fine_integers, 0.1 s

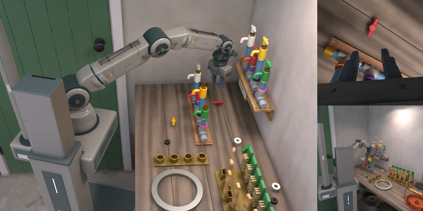R 492 -540 902, 0 0 -100, -60 -80 0, 36. Base. Camera -893 -564 1898, 75 17 -64, 23 -97 1
49158,-53991,90189,29763,-9922,-16,3644,0,0,0

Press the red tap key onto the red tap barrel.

49814,-55169,85271,28565,-12980,-24,3644,-3,-1,0
